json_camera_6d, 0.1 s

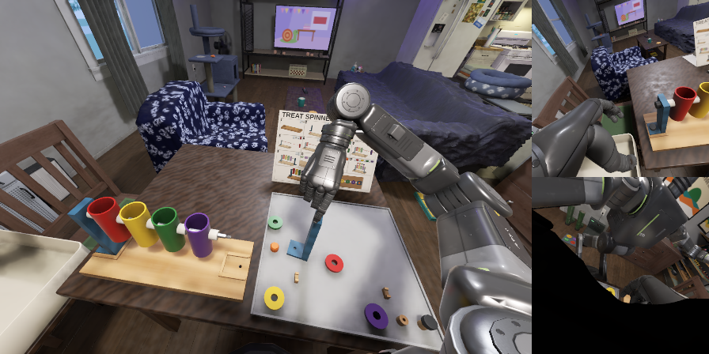R 128 65 444, -4 75 66, -42 59 -69, 45, tips 15 6 125, 15 89 126, 6 43 75, -10 40 66, -21 39 60. L -561 78 335, 31 67 67, 12 67 -73, 68, tips 15 -5 124, 24 -88 125, 6 -88 126, -10 -40 66, -21 -39 60. Base. Head -21 37. Camera 579, 4 -74 -67
{"right": {"position": [0.128, 0.065, 0.444], "rotation": [0.907, 0.304, -0.291, -0.419, 0.592, -0.689], "gripper": 0.045, "thumb": [0.015, 0.006, 0.125], "index": [0.015, 0.089, 0.126], "middle": [0.006, 0.043, 0.075], "ring": [-0.010, 0.040, 0.066], "little": [-0.021, 0.039, 0.060]}, "left": {"position": [-0.561, 0.078, 0.335], "rotation": [0.942, -0.310, -0.127, 0.121, 0.670, -0.733], "gripper": 0.068, "thumb": [0.015, -0.005, 0.124], "index": [0.024, -0.088, 0.125], "middle": [0.006, -0.088, 0.126], "ring": [-0.010, -0.040, 0.066], "little": [-0.021, -0.039, 0.060]}, "base": [0.000, 0.000, 0.000], "head": [-0.374, 0.641]}

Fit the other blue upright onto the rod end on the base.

{"right": {"position": [0.132, 0.067, 0.444], "rotation": [0.941, 0.250, -0.229, -0.337, 0.616, -0.712], "gripper": 0.045, "thumb": [0.015, 0.006, 0.125], "index": [0.015, 0.089, 0.126], "middle": [0.006, 0.043, 0.075], "ring": [-0.010, 0.040, 0.066], "little": [-0.021, 0.039, 0.060]}, "left": {"position": [-0.561, 0.078, 0.336], "rotation": [0.942, -0.310, -0.128, 0.121, 0.670, -0.733], "gripper": 0.069, "thumb": [0.015, -0.004, 0.124], "index": [0.024, -0.089, 0.125], "middle": [0.006, -0.088, 0.126], "ring": [-0.010, -0.040, 0.066], "little": [-0.021, -0.039, 0.060]}, "base": [0.000, 0.000, 0.000], "head": [-0.373, 0.641]}
